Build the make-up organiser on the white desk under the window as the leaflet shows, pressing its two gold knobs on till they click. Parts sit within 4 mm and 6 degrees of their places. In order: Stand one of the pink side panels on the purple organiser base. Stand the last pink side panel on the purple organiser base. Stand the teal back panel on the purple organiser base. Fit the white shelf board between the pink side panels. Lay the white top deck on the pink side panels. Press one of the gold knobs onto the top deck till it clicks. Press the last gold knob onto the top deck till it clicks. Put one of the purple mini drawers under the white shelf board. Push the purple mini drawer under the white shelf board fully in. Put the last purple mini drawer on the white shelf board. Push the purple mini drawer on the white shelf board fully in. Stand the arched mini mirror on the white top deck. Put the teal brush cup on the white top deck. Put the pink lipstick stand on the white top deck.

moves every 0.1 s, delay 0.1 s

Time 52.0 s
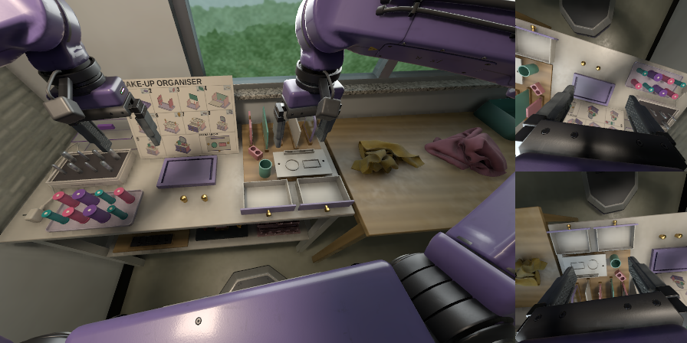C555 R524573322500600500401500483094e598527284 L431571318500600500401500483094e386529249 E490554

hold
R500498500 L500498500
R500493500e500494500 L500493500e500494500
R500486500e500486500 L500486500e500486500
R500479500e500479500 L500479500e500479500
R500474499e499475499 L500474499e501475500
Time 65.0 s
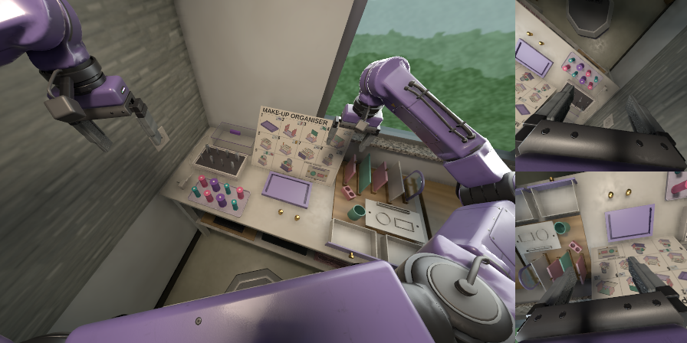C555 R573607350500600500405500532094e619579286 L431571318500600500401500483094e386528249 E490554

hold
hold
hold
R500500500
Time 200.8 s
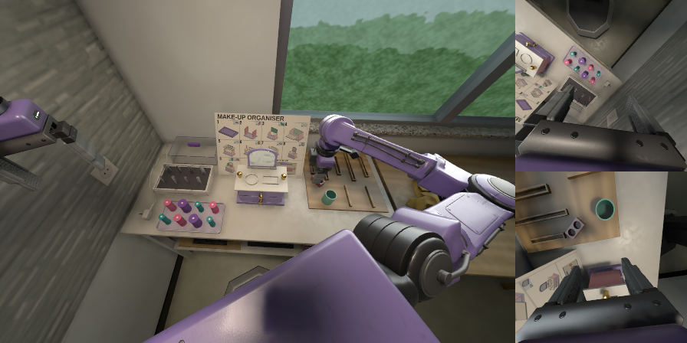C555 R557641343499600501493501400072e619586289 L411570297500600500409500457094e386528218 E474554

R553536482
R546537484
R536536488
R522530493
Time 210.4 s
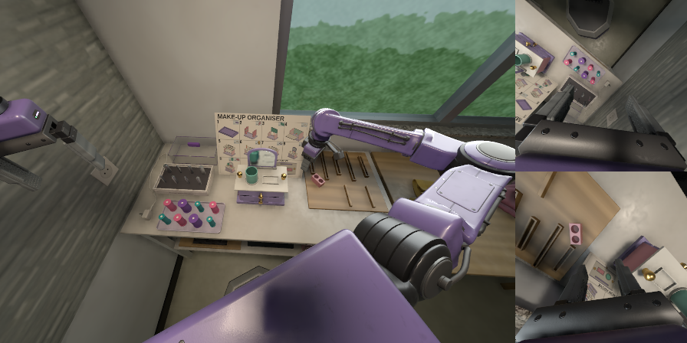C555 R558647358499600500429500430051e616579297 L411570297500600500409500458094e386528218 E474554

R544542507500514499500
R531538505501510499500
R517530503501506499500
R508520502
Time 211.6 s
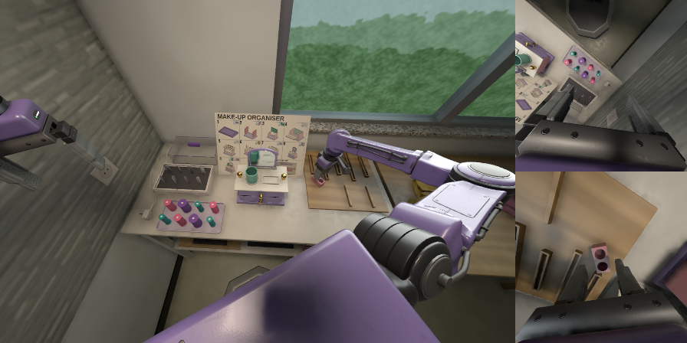C555 R574666361500600500417500444051e617582295 L411570297500600500409500457094e386528218 E474554

R500511500
R500520500
R500525500
R500523500
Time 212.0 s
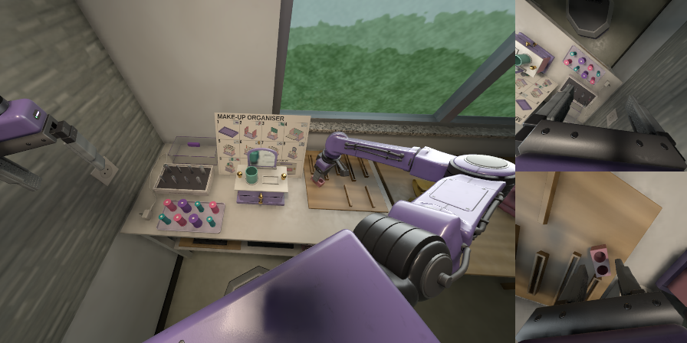C555 R573671361500600500417500444051e616579298 L411570297500600500409500458094e386528218 E474554

R499518500
R499510500500500500500
hold
R500500500
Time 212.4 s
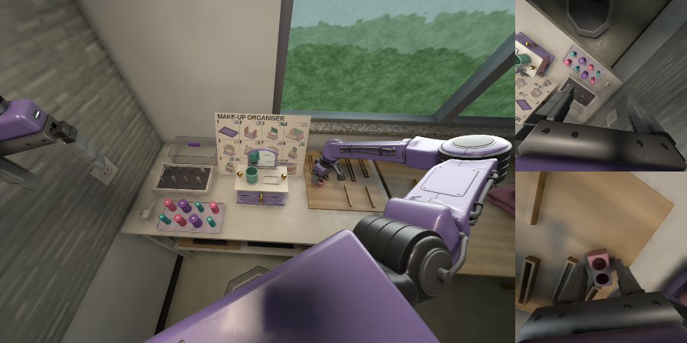C555 R573677361500600500417500444051e611572305 L411570297500600500409500458094e386528218 E474554

R500499500500500500460
R500500500500500500460
R500500500500500500460
R500500500500500500490
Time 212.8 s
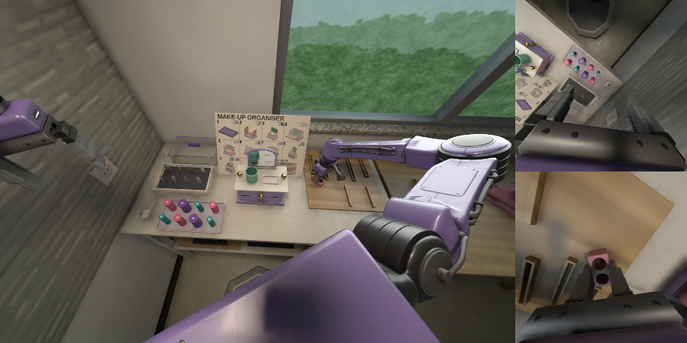C555 R573677361500600500417500444030e611572305 L411570297500600500409500457094e386528218 E474554

R500500500500500500490
R500500500500500500490
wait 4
R500494500
R499487500
R493475498500497500500
R485465496500493500500
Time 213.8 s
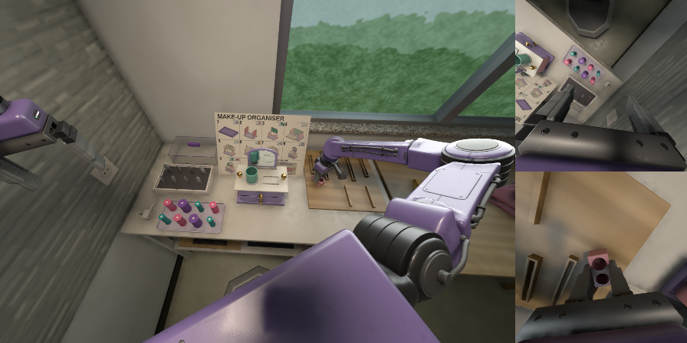C555 R573674361500600500417500444030e612573303 L411570297500600500409500458094e386528218 E474554

R472457492500487500500
R461452489500483500500
R452449487499479500500
R448448486499478500500
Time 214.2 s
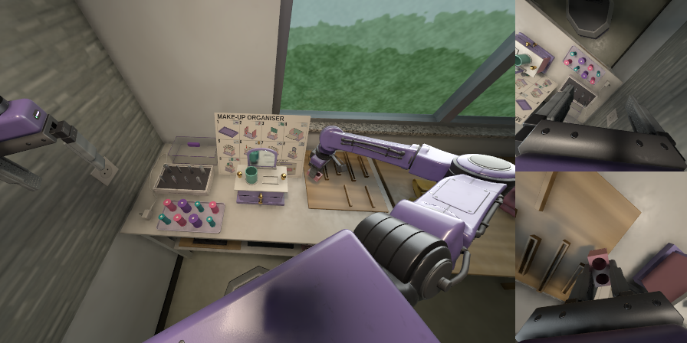C555 R562659358500600501428500431030e616579298 L411570297500600500409500457094e386528218 E474554

R446449485499476500500e483459523
R445452484500476500500
R440462483500473500500
R435475482499471500500
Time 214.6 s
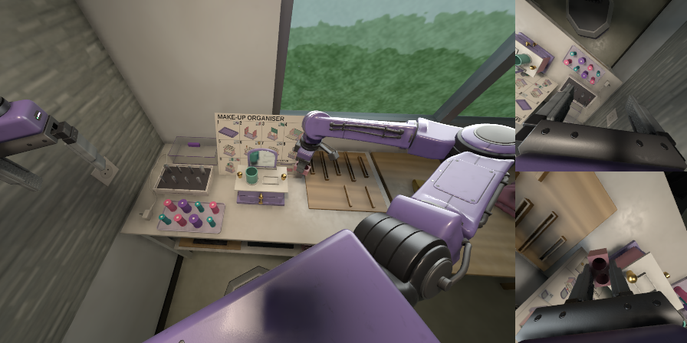C555 R543641353501600501451501413030e610566305 L411570297500600500409500458094e386528218 E474554

R434490482499471500500
R439502484499474501500e452477529
R452513487499480501500e461492524
R467520490499486502500
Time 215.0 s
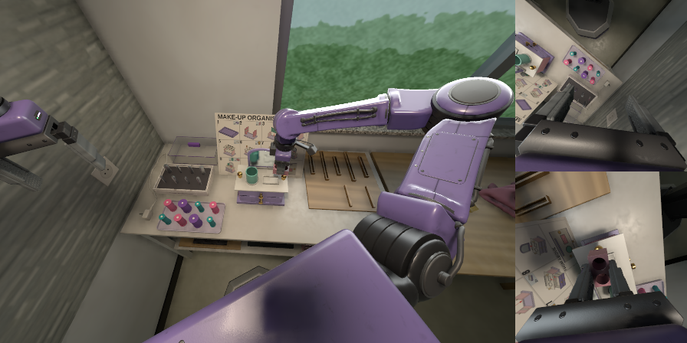C555 R521637347502600500484500401030e594550317 L411570297500600500409500457094e386528218 E474554

R482521494500492501500
R492517497
R497511499500499501500
hold
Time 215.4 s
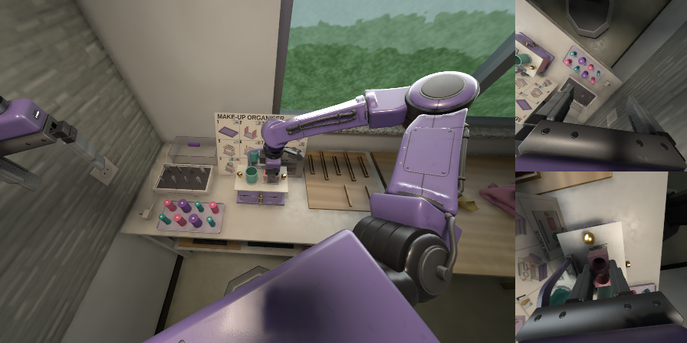C555 R514644345501600500493500400030e585551322 L411570297500600500409500457094e386528218 E474554

R500503500
hold
hold
hold
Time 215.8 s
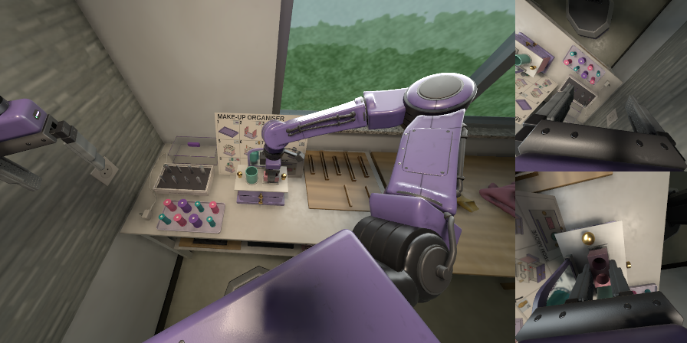C555 R514645346500600500493500400030e585552323 L411570297500600500409500457094e386528218 E474554

hold
R500501500
R500503500
R500505500
R500506500
R500505500
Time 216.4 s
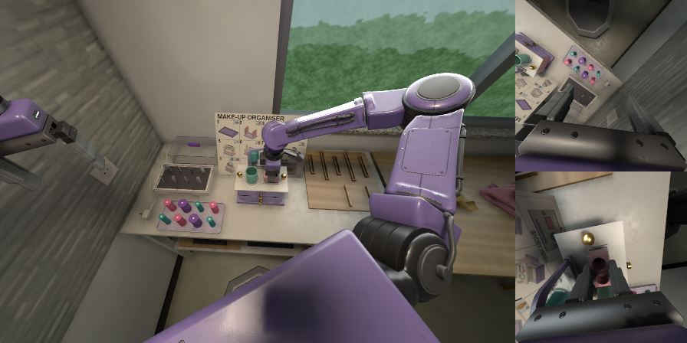C555 R514646346500600500493500400030e585552323 L411570297500600500409500457094e386528218 E474554

R500505500
R500505500
R500506500
R500505500
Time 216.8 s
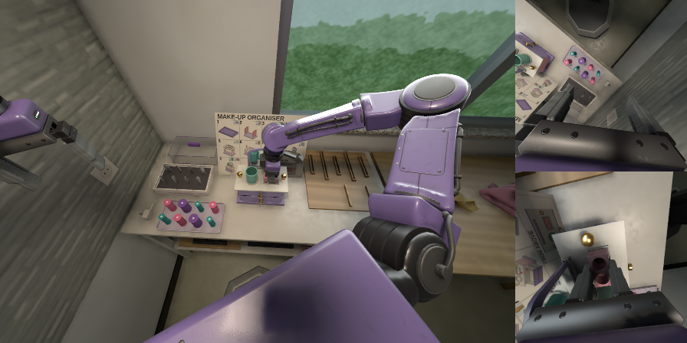C555 R514648346500600500493500400030e584552324 L411570297500600500409500457094e386528218 E474554

R500505500
hold
hold
hold
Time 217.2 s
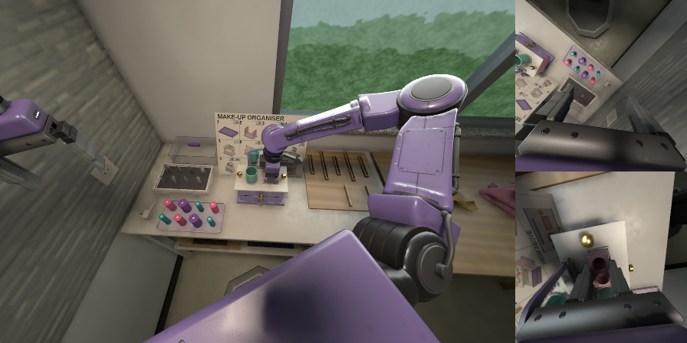C555 R514649346500600500493500400030e584553324 L411570297500600500409500458094e386528219 E474554

R500502500
R500500500500500500514
hold
hold
hold
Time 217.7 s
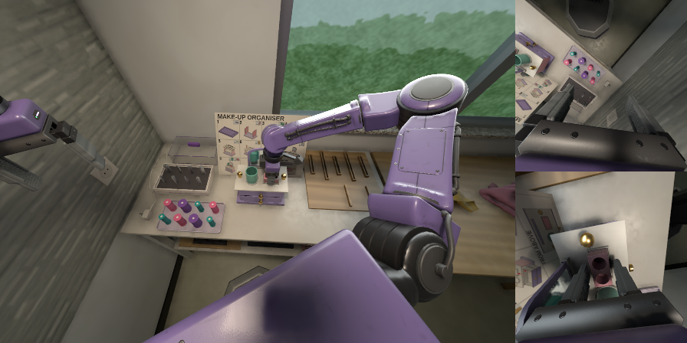C555 R514649346500600500493500400044e583553324 L411570297500600500409500457094e386528218 E474554

hold
hold
hold
R500495500
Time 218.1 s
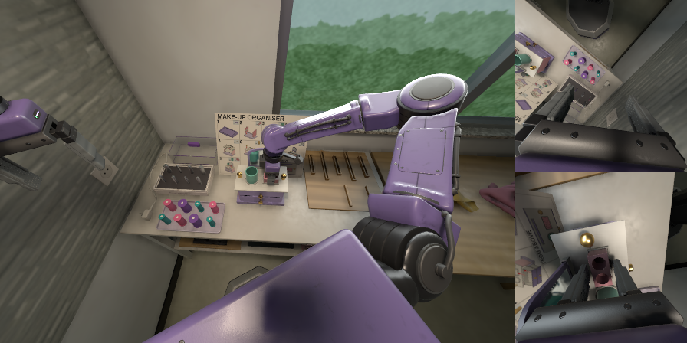C555 R514649346500600500493500400044e584553324 L411570297500600500409500457094e386528218 E474554

R500488500
R500475500
R502464499e511490490
R507453499e518489485
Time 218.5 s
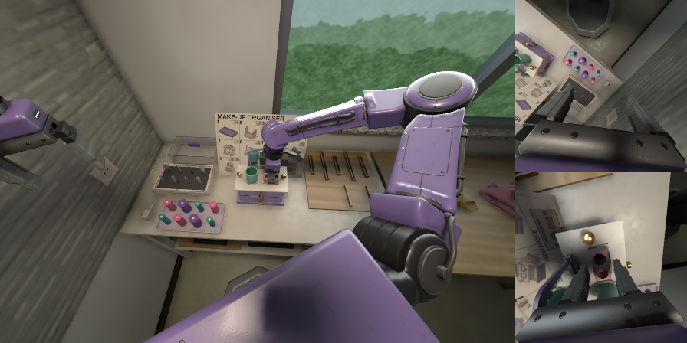C555 R514643346500600500493500400044e585551323 L411570297500600500409500458094e386528218 E474554

R514448499e524491481
R523448499e530494477
R531451498e533502475
R533458498
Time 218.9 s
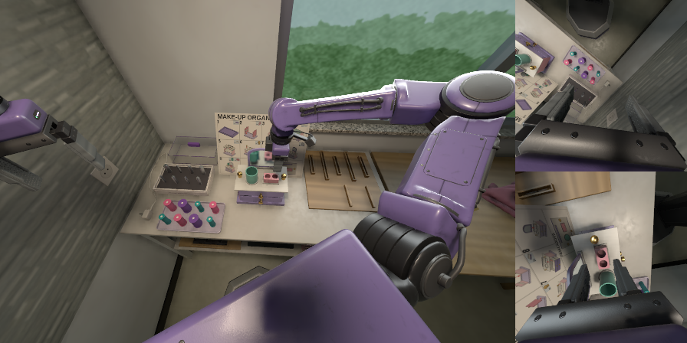C555 R520625345500600500493500400044e593548316 L411570297500600500409500457094e386528218 E474554

R531465498
R523476499
R515485499
R507493500
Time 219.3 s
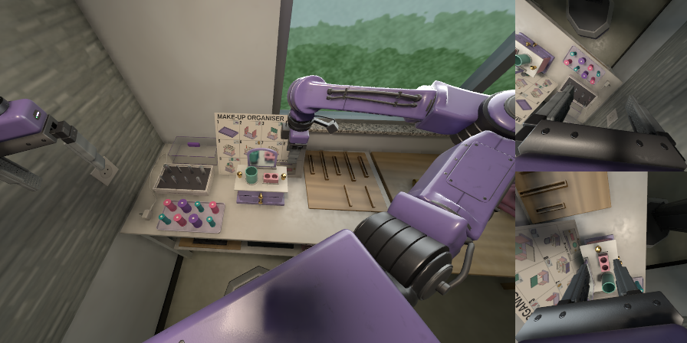C555 R529613345499600500493500400044e604551307 L411570297500600500409500457094e386528218 E474554

R503497500
R502498500
hold
hold
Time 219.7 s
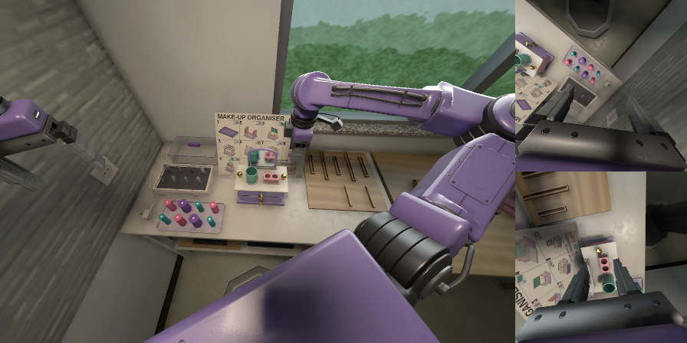C555 R531611345500600500493500400044e606552306 L411570297500600500409500457094e386528218 E474554

R500500500
hold
hold
hold
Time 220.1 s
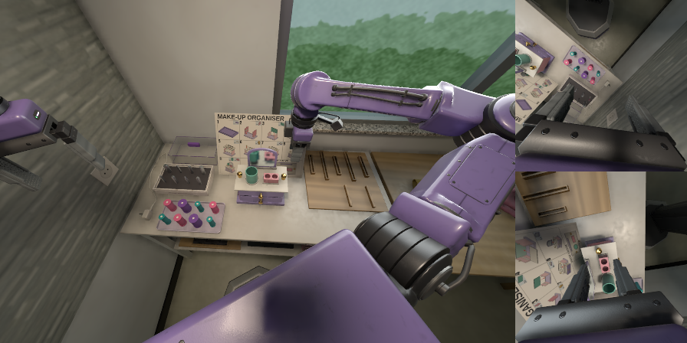C555 R531611345500600500493500400044e606552306 L411570297500600500409500457094e386528218 E474554

hold
hold
hold
hold
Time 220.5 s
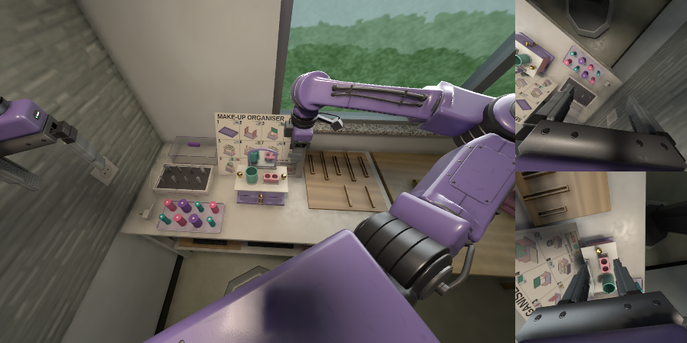C555 R531611345500600500493500400044e606552306 L411570297500600500409500458094e386528218 E474554

done
